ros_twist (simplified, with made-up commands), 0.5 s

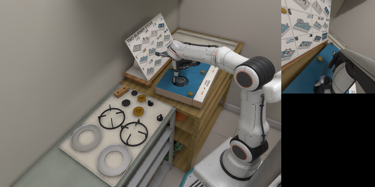R 637 -129 96, -1 0 -100, 51 -86 0, 20, tips 24 37 155, 24 96 156, 9 61 105, -14 58 94, -31 55 84. Base. Camera -77 595 942, 60 -36 -71, -58 -81 -8

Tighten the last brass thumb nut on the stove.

twist: {linear: {x: -0.073, y: 0.015, z: -0.004}, angular: {x: -0.01, y: 0.00, z: 1.09}}
gripper: {position: 0.020}
thumb: {thumb_x: 0.000, thumb_y: 0.000, thumb_z: 0.000}
index: {index_x: 0.000, index_y: 0.000, index_z: 0.000}
middle: {middle_x: 0.000, middle_y: 0.000, middle_z: 0.000}
ring: {ring_x: 0.000, ring_y: 0.000, ring_z: 0.000}
little: {little_x: 0.000, little_y: 0.000, little_z: 0.000}
cmd_vel: {linear: {x: 0.000, y: 0.000}, angular: {z: 0.000}}
